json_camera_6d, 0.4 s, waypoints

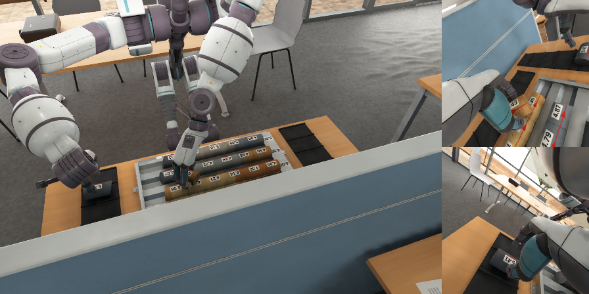R -434 112 1011, -2 63 78, -30 -74 60, 49, tips 21 23 153, 30 92 154, 6 93 155. L -113 94 995, -1 72 69, 30 -66 69, 41, tips 21 -26 153, 29 -87 155, 5 -87 154. Base. Camera 873, -1 -71 -71
{"right": {"position": [-0.434, 0.112, 1.011], "rotation": [-0.954, 0.221, -0.202, -0.299, -0.744, 0.598], "gripper": 0.049, "thumb": [0.021, 0.023, 0.153], "index": [0.030, 0.092, 0.154], "middle": [0.006, 0.093, 0.155]}, "left": {"position": [-0.113, 0.094, 0.995], "rotation": [-0.954, -0.211, 0.211, 0.299, -0.661, 0.688], "gripper": 0.041, "thumb": [0.021, -0.026, 0.153], "index": [0.029, -0.087, 0.155], "middle": [0.005, -0.087, 0.154]}, "base": [0.000, 0.000, 0.000]}

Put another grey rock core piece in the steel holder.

{"right": {"position": [-0.433, 0.112, 1.010], "rotation": [-0.954, 0.221, -0.202, -0.299, -0.744, 0.598], "gripper": 0.049, "thumb": [0.022, 0.024, 0.153], "index": [0.030, 0.092, 0.154], "middle": [0.006, 0.093, 0.155]}, "left": {"position": [-0.203, 0.113, 0.982], "rotation": [-0.986, 0.119, -0.117, -0.167, -0.684, 0.710], "gripper": 0.026, "thumb": [0.024, -0.057, 0.145], "index": [0.029, -0.066, 0.149], "middle": [0.006, -0.075, 0.151]}, "base": [0.000, 0.000, 0.000]}
